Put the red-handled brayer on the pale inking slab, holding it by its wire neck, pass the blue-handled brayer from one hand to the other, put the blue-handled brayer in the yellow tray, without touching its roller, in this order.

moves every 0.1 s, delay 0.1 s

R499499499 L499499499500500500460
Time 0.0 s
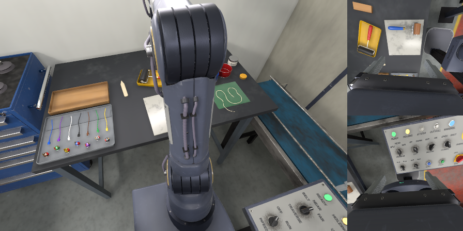C553 R599599257500600500522500403110e554531194 L492595380500600500522500402110e506531303

L496505507501501500460
L490516519503503499460
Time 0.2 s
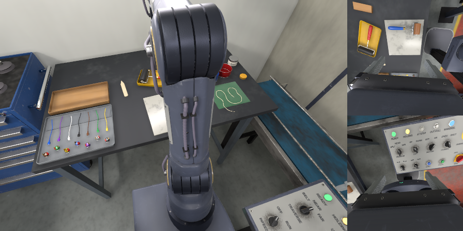C553 R599599257500600500522500403110e554531194 L492595380500600500522500402110e505531303

R500500499 L485525531505506499500
L481531539506507499460
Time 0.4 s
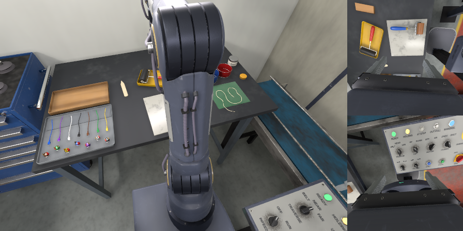C553 R599599257500600500522500403110e554531194 L489601387501600503518503402087e505532310

L480533542506507499460
L480533543506507498460
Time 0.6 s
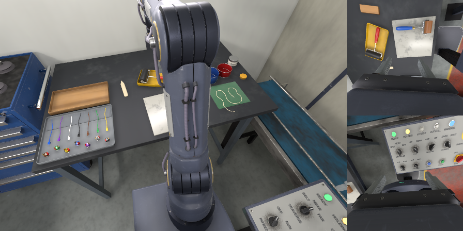C553 R599599257500600500522500403110e554531194 L486606394502600506514505401065e505534313

L479533543507508498468
L479533542507508499500
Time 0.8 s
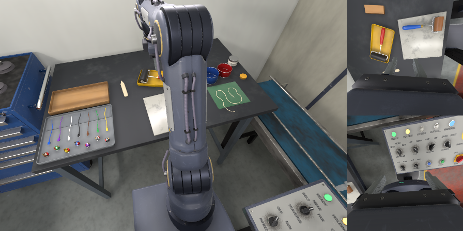C554 R600599257500600500522500403110e554531194 L481615405504599510508510401029e504540326

L479533543507507499500
L480533543507507499500
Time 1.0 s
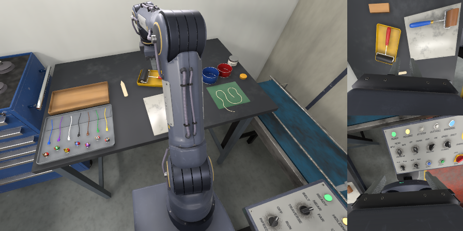C554 R600599257500600500522500403110e554531194 L478620411505599513504513401026e504542330

L481533542507507499500
L480534543507508499500
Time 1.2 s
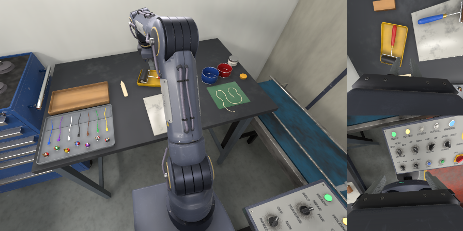C554 R600599257500600500522500403110e554531194 L474627420506598517499517402026e501548338

L483533540506507498500
L486533535505506499500
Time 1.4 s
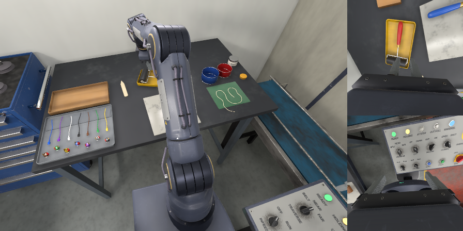C554 R600599257500600500522500403110e554531194 L470634429508597521494521403026e498556346

L491532526504504499500
L497530517
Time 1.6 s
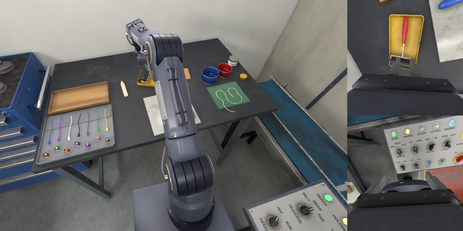C554 R600599257500600500522500403110e554531193 L468643437511597523490524404026e493567353

L499522509
L501509503
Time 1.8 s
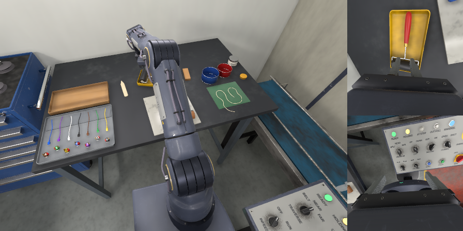C554 R600599257500600500522500403110e554531193 L467647439511597524489525404026e492570355

hold
L500499499501500500500
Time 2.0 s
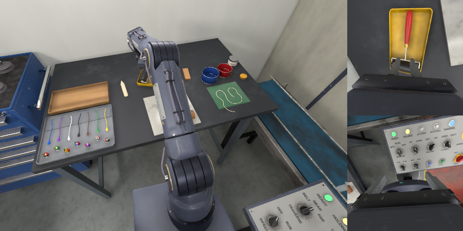C554 R600599257500600499522500403110e554531193 L467649439511596524490525404026e492572356

hold
hold
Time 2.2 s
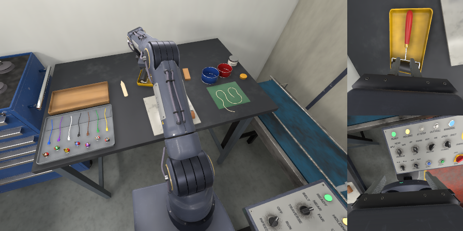C554 R600599257500600500522500403110e554531194 L467649440511596525489526404026e492571356

L500499499
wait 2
L500498498
hold
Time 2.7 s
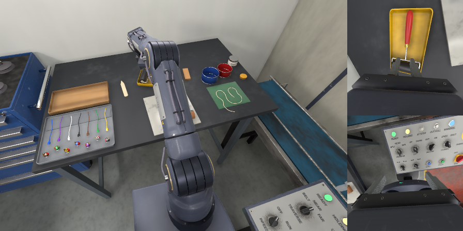C554 R600599257500600499522500403110e554531194 L467649439511596525490526404026e492571356

hold
hold
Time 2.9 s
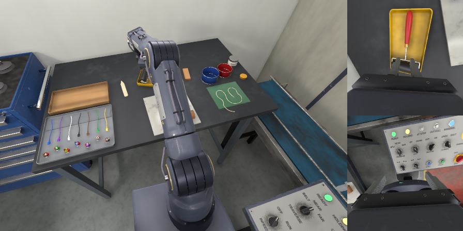C554 R600599257500600499522500403110e554531194 L467648439511596525490526404026e492571356

L501511502
L502523504500501500500
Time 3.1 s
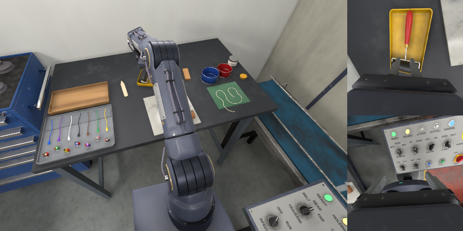C554 R600599257500600499522500403110e554531194 L467649440511596525490526404026e492571356

L503529505
L503525505
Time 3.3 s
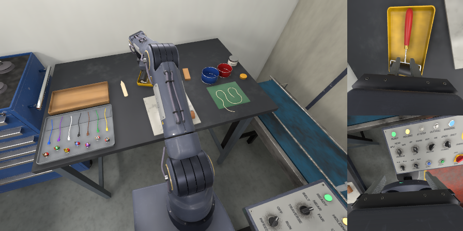C554 R600599257500600499522500403110e554531194 L468655441511596524489526404026e492574357

L502520504
L501516503
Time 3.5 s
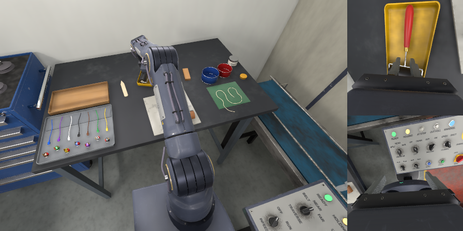C554 R600599257500600500522500403110e554531193 L469661442511596524489526404026e491579359

L500509501
L500503500
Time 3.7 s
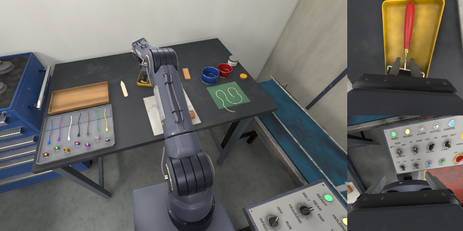C554 R600599257500600500522500403110e554531193 L469663443511596524489526404026e491580360

hold
L500499499500500500474
hold
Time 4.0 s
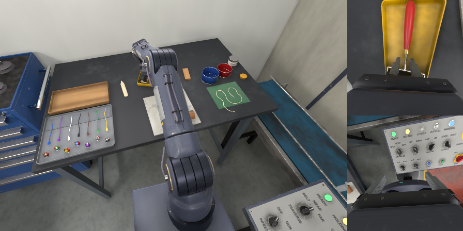C554 R600599257500600500522500403110e554531194 L469664443511596524489526404026e491580360

hold
hold
hold
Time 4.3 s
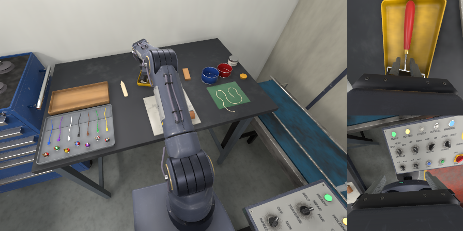C554 R600599257500600499522500403110e554531193 L469664443511596524489526404012e491580360

hold
L499496499
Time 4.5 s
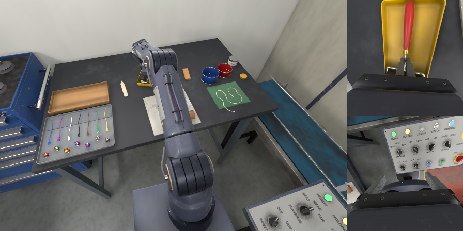C554 R600599257500600499522500403110e554531193 L469664443511596524489526404004e491580360

L499484499
L499470499
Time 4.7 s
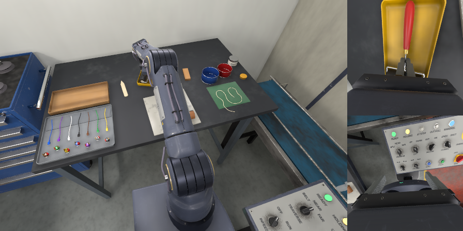C554 R600599257500600499522500403110e554531193 L469664443511596524489525404003e491580360

L500460499
L500462498
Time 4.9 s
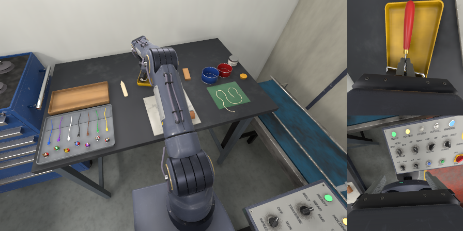C554 R600599257500600499522499403110e554531193 L469656443511596524489526404003e492576358

L500474499
hold
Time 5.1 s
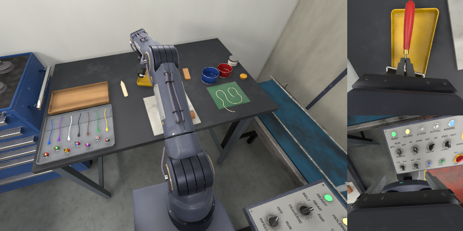C554 R600599257500600499522500403110e554531193 L469649443511596524489526404003e492574358

hold
hold
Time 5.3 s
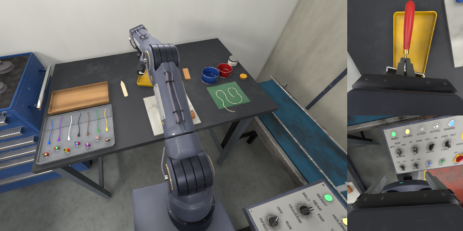C554 R600599257500600499522500403110e554531194 L469648443511596524489526404003e492574358

L501498492501494501500
L503498484500488501500
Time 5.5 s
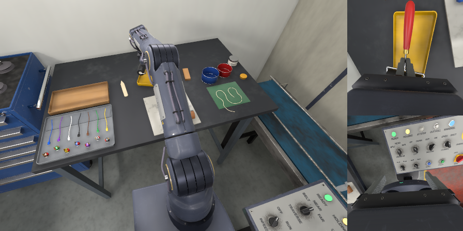C554 R600599257500600499522499403110e554531193 L469648443511596524489525404003e492575357

L505497478500484500500
L505498476500482500500
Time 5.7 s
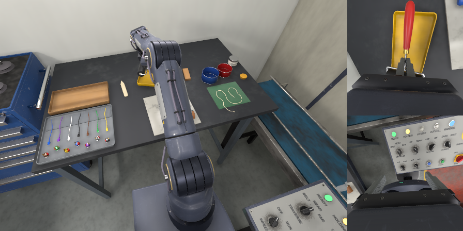C554 R600599257500600499522499403110e554531193 L470648440509596525496526403003e494570355

L504498476500481500500
L505498475500480500500
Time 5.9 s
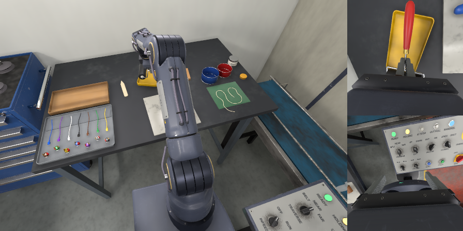C554 R600599257500600499522499403110e554531193 L471648436505596526509526404003e497564352

L505498475500481500500
L505498475499481500500
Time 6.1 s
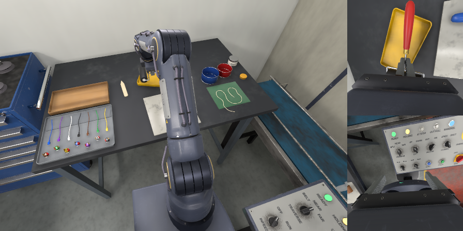C554 R600599257500600499522499403110e554531194 L472648431502596527523526406003e500559349

L505498475499481500500
L505498475500481500500
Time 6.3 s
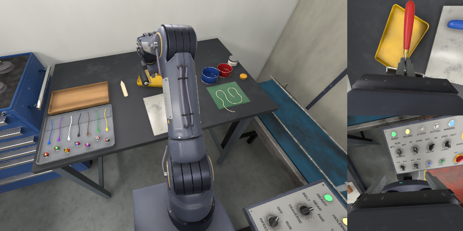C554 R600599257500600499522499403110e554531194 L473648426498596527535526410003e503555346

L505498475500480501500
L505498474499480500500
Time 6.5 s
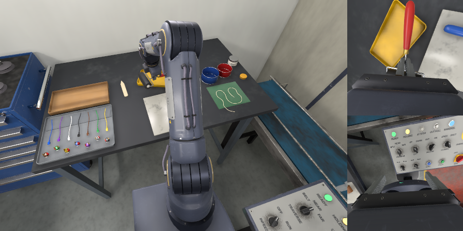C554 R600599257500600499522499403110e554531194 L474648420493596526550526417003e507550342

L505499474499481500500
L504499475500481500500
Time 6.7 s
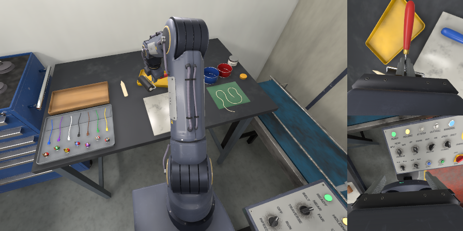C554 R600599257500600499522499403110e554531194 L475647414490596524562525426003e509548339

L505498475500481500500
L505498474500480500500
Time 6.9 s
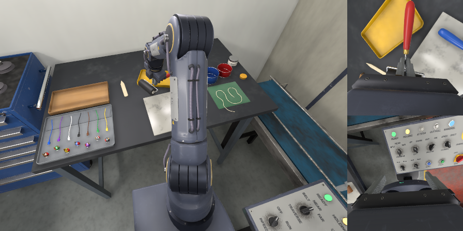C554 R600599257500600499522499403110e554531194 L476648410486596523571526435003e510546336

L505498474499480500500
L506499474499480500500
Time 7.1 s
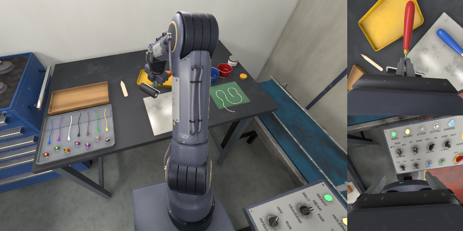C554 R600599257500600499522499403110e554531194 L477647405483596521580526445003e512544333

L505498474500480500500
L505498473500480500500
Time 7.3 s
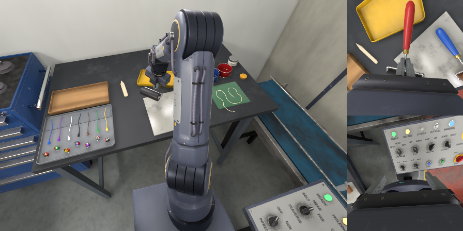C554 R600599257500600499522499403110e554531194 L478647401481596518585525454003e513543332

L505498474500481500500
L506499475499481500500
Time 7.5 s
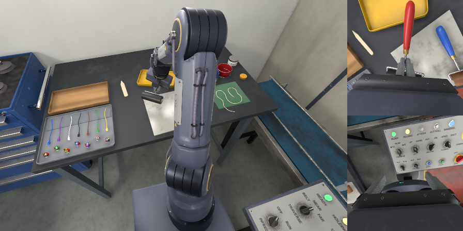C553 R600599257500600499522499403110e554531194 L480647394478596515592525470003e513540328

L506499474499480500500
L505498474500480500500
